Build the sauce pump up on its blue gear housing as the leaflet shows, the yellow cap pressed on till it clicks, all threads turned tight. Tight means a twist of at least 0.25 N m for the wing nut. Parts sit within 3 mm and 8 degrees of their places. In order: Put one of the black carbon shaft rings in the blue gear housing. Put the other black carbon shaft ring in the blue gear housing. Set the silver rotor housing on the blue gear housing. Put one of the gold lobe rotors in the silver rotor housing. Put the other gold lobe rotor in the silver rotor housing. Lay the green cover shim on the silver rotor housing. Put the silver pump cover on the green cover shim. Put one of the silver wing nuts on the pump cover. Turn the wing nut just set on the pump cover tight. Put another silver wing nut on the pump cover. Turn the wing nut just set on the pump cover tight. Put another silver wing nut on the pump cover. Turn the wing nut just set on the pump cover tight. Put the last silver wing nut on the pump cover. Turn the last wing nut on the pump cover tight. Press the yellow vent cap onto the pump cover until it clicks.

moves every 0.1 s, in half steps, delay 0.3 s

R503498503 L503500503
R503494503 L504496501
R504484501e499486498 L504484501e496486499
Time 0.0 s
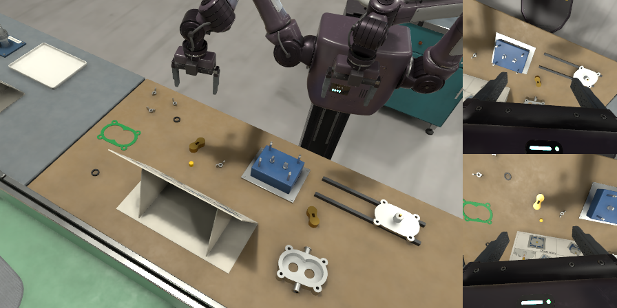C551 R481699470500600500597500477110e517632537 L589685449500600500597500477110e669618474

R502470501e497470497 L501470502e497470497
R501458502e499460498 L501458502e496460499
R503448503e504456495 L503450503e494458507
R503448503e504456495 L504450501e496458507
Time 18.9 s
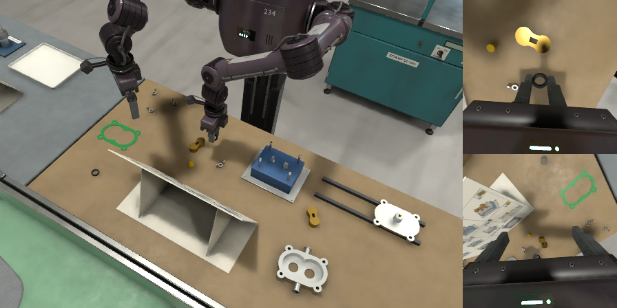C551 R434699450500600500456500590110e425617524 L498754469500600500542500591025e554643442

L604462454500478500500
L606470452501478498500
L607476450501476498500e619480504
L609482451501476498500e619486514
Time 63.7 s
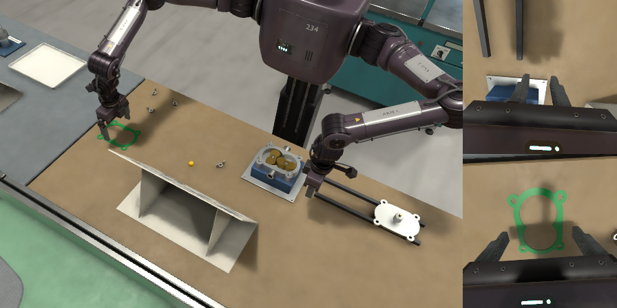C551 R408766484500600500546500589110e442661540 L575753414500600500451500413035e641650412

R502520501502500501460
R504510501500500500460
R504502501
R505500504500500500460
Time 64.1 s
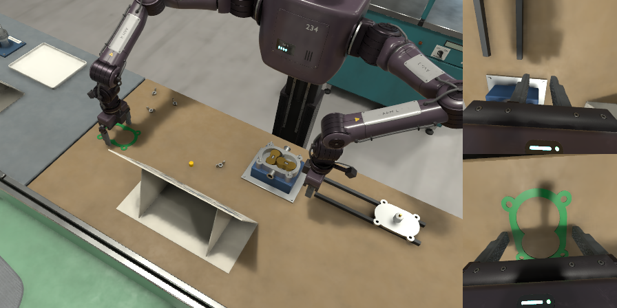C551 R407773484500600500546499589102e442664537 L575753414500600500451500413035e641650412

R503500503500500500490
R503500503500500500490
R503500503500500500490
hold
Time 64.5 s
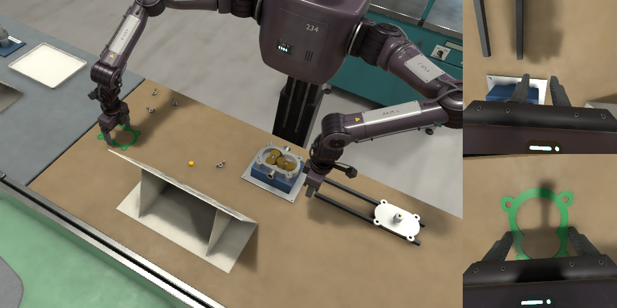C551 R408773484500600500546500589095e442664537 L575753414500600500451500413035e641650412

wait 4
R502484501e498488491
R502464501e499482502
R502446501e499478510
R503442503e501482513
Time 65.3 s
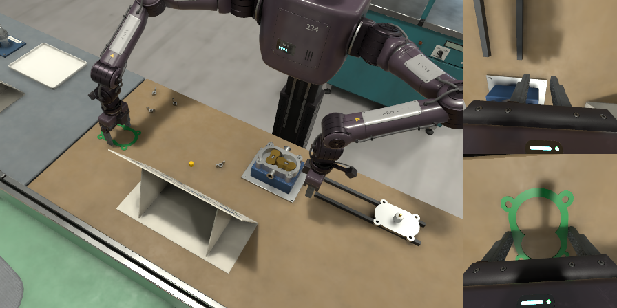C551 R408773484500600500546499589095e442663537 L575753414500600500451500413035e641650412

R504450501
R502464501
R502480499
R502492501
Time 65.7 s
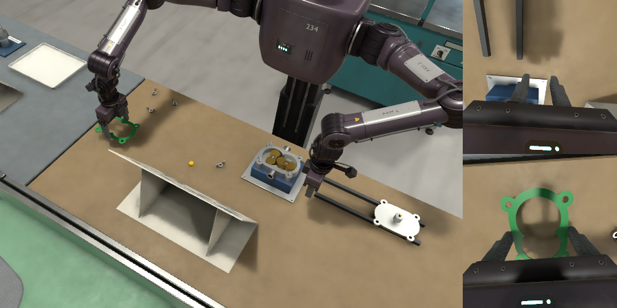C551 R408761484500600500546500589095e442659541 L575753415500600500451500413035e641650412

hold
hold
hold
hold
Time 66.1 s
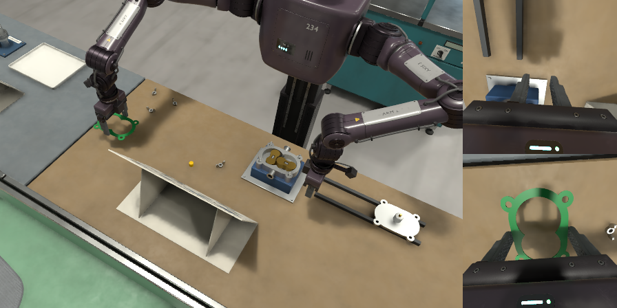C551 R407759484500600500546500589095e442658542 L575753414500600500451500413035e641650412

hold
R504496501
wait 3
B498502500
B491509501
B482519501
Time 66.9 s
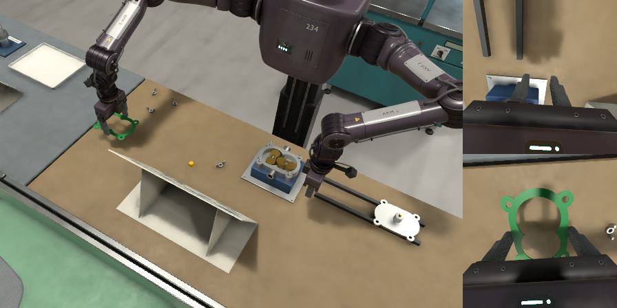C551 R407759484500600500546500589095e442658542 L575753414500600500451500413035e641650412

B473529501
B465537501
B460542501
B459544501
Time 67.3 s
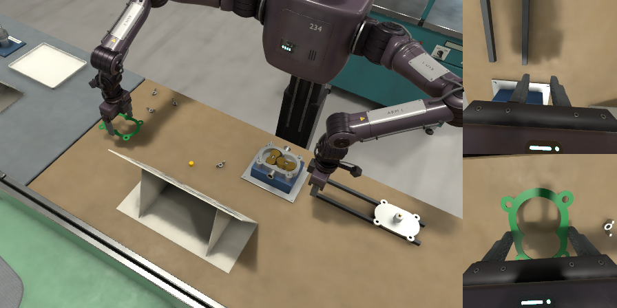C551 R416760486501600500546499589095e452658545 L584753417501600500451501413035e652650415

R498502501 B459543501
B462540501
B467535501
B473528501
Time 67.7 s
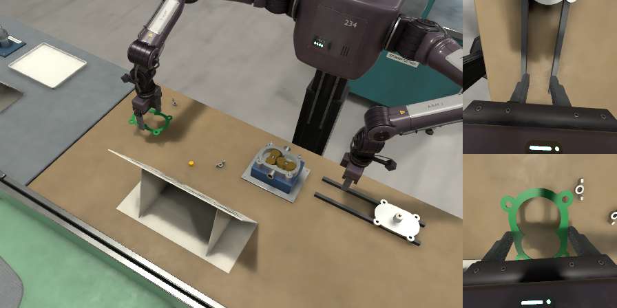C551 R447759493500600500546500589095e478658550 L615753424500600500451500413035e677650421

B481520501
B491510501
hold
hold
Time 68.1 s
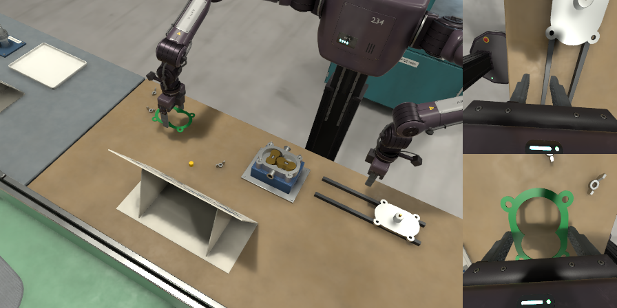C551 R461759496500600500545500589095e495658554 L630753428500600500452500413035e694650426

hold
hold
hold
hold
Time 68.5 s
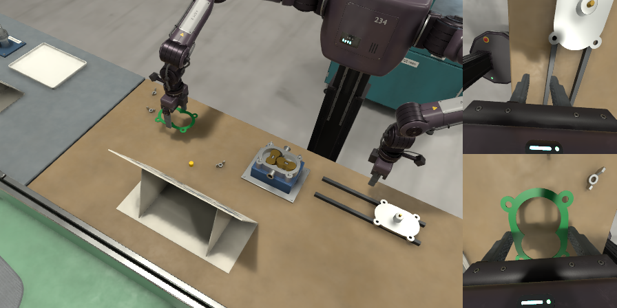C551 R460760496501600501545499589095e495658553 L628753427501600500452500412035e695650426

hold
hold
hold
R519478493
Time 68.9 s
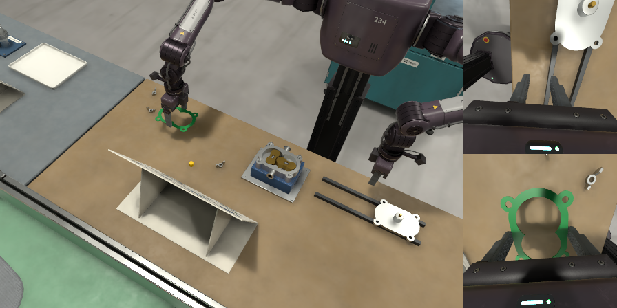C551 R461759496500600500545500589095e495658554 L630753428500600500452500412035e695650426

R541456480
R570450463
R595458449500502500500
R607466442
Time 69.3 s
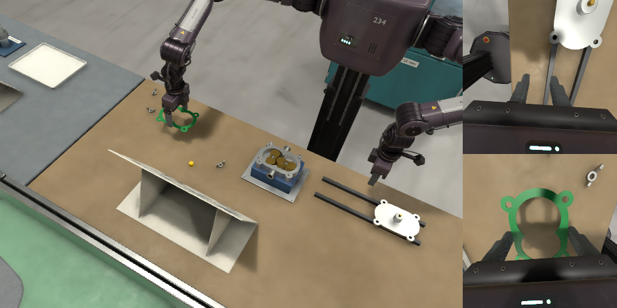C551 R466754493500600500545500589095e495657555 L629753428500600500452500412035e695650426

R608474438e500486454
R609480436501502498500e502488440
R610482439e505488435
R613486442e510480426
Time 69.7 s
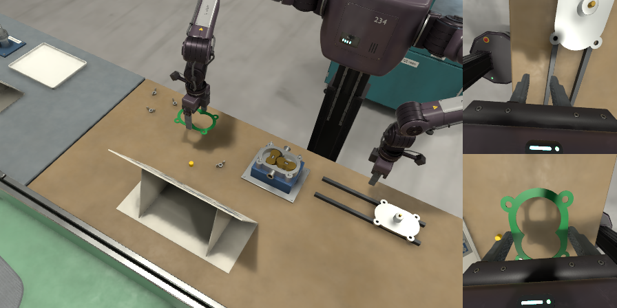C551 R486748481500600500546500589095e495655551 L629753428500600500452500412035e695650426

R612486439500502500500e514480419
R612488439e519486414
R612492439e530484407
R611494437500502500500e539480403
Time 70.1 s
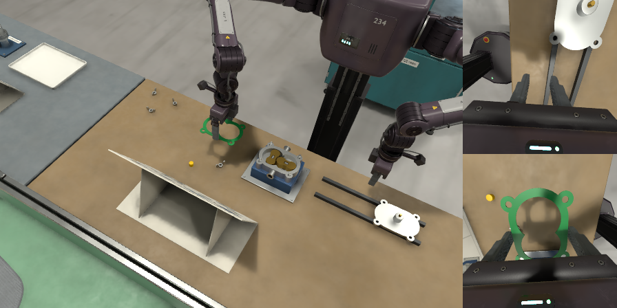C551 R510744467500600500548500588095e497651536 L629753428500600500452500412035e695650426

R608496438e545488404
R605498442499502498500e549500412
R600502446
R578508459
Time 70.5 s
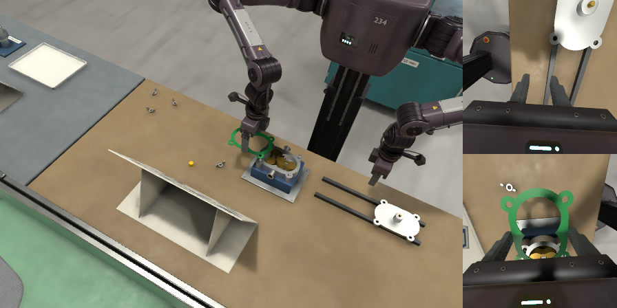C551 R537743452500600501549499587095e505647515 L630753428500600500452500412035e695650426

R553510473
R526506488
hold
hold
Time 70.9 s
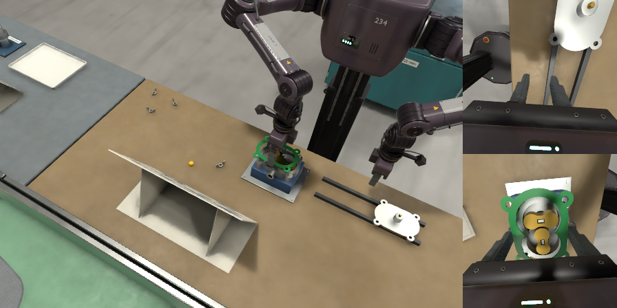C551 R552745443501600501549499587095e514649502 L630753427500600500452500412035e695650426

hold
hold
hold
R497500503
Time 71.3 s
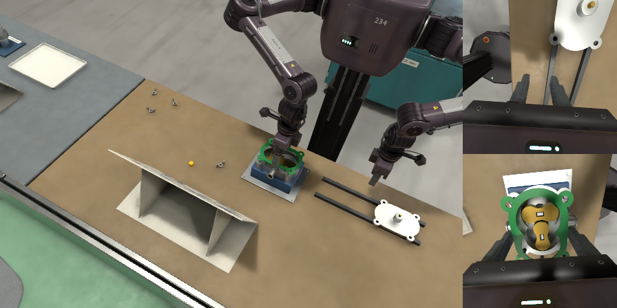C551 R552745443501600500549499587095e515650501 L630753428500600500452500412035e695650426

hold
R497500503
hold
hold
hold
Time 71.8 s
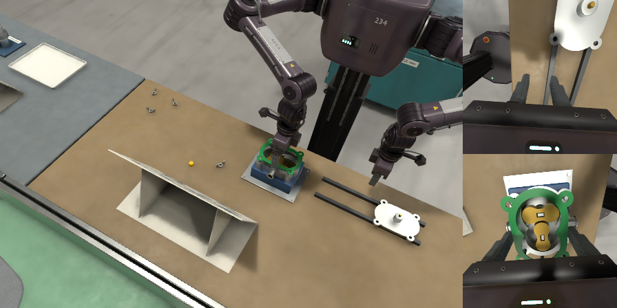C551 R552745443501600500549499587095e514650501 L630753428500600500452500412035e695650426

R501502504
R502504507499500502500
R502506509
R502506509
R502510507
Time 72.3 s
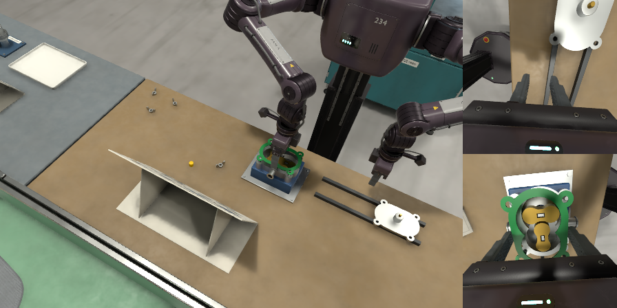C551 R552746443501600500549499587095e514650501 L630753428500600500452500412035e695650426

R501514504
R499516502
R499514502
R499512502
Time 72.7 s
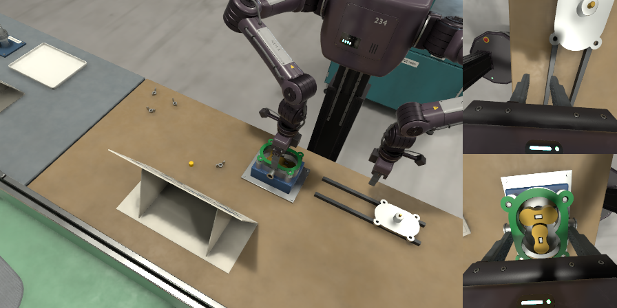C551 R553748444500600500549500587095e514651501 L630753428500600500452500412035e695650426

R499508502
R501504504
R501500504
hold
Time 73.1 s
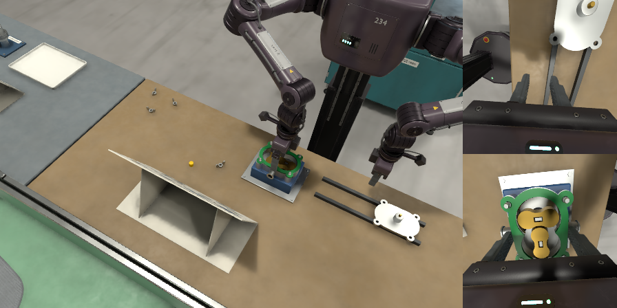C551 R552751444500600500549500587095e515653500 L630753428500600500452500412035e695650426

hold
R499500502500502500515
hold
hold
hold
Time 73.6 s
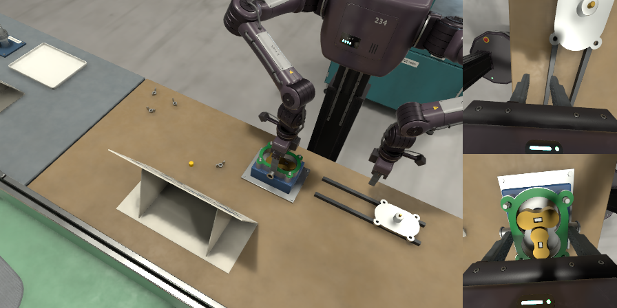C551 R553751444500600500550500587095e515653500 L630753428500600500452500412035e695650426

hold
hold
R499486504 L508498492500500500540
R498462506 L521496470500500500540
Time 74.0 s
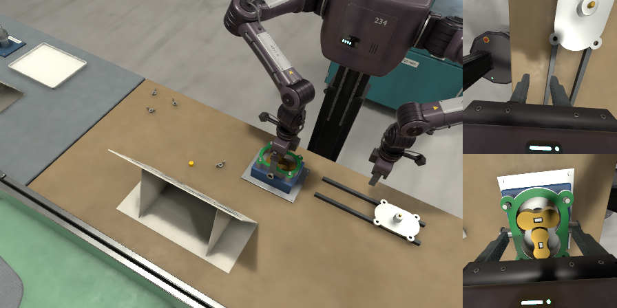C551 R553752444500600500550500587110e515653500 L630753428500600500452500412035e695650426

R484452514e489470518 L536496445500500500540
R457458528e476466535 L548498424500500500540e533508515
R430474545e467464553 L552500415498502499540e533518515
R409494558e461476568 L552504415498502499540e522514510
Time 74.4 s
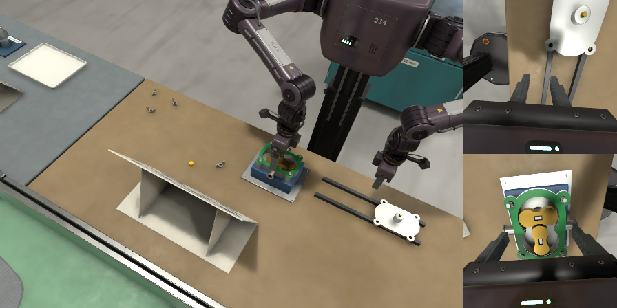C551 R551745445500600500550500587110e513649503 L634753421500600500451501413035e699650428

R400508564e456494579 L544510429500500500540
R399516566e458514580 L530514450500500500539
R399522566 L518514474
R399528566 L506506491498500499500
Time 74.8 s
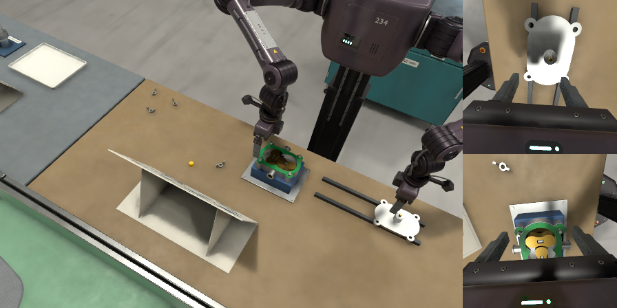C551 R530744458500600500550500587110e504644518 L646755401500600501451501413092e705653431

R404528563 L502500501
R409528558
R422524551
R442518538
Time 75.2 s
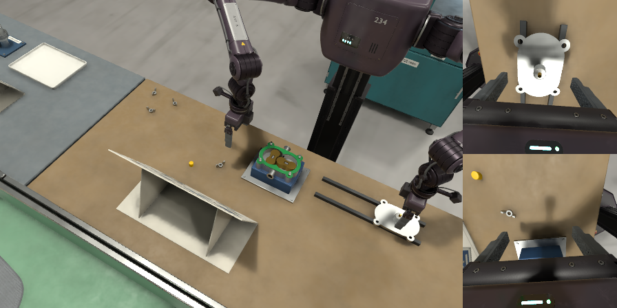C551 R511749470501600500550500587110e497649536 L647757399500600500451500413110e705653430

R465512523
Re501496498
hold
hold
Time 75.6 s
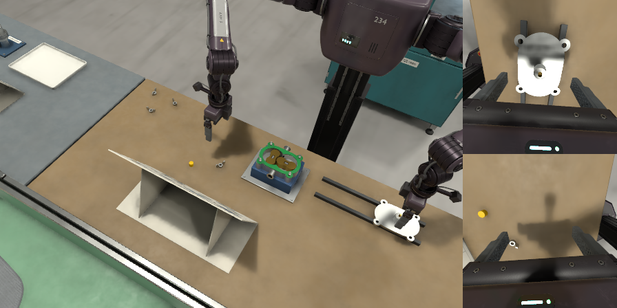C551 R497754478501600500550499587110e496651545 L647756399500600500451500413110e705653430

hold
hold
hold
L501498504
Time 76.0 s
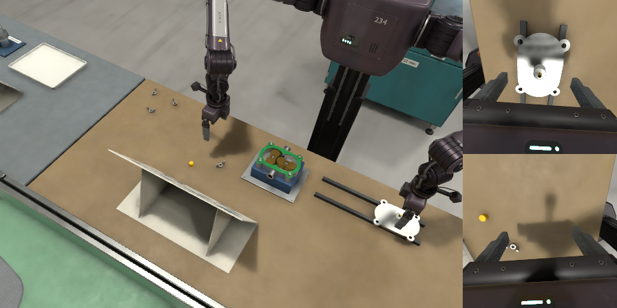C551 R497754478500600500550500587110e496651545 L647756399500600500451500413110e705653430

hold
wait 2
L500514500
L502532501
L502540501
